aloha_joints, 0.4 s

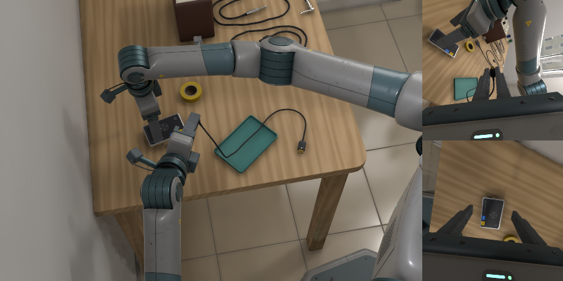R joints 73 12 -59 55 -120 101 -12, 777 -137 92, 0 0 -100, 73 -68 0, 100. L joints 57 24 -51 107 -103 56 67, 620 -102 246, 19 -88 -43, -9 -45 89, 14. Torso joints 694. Camera 232 482 1419, 25 -41 -88, -91 -41 -6
[1.001, 0.417, -0.897, 1.875, -1.789, 0.971, 1.174, 0.11, 1.277, 0.216, -1.026, 0.960, -2.096, 1.765, -0.212, 0.78, 0.694]

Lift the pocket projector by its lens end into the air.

[1.003, 0.417, -0.898, 1.874, -1.789, 0.972, 1.175, 0.00, 1.224, 0.205, -1.051, 0.917, -2.118, 1.685, -0.234, 0.78, 0.694]
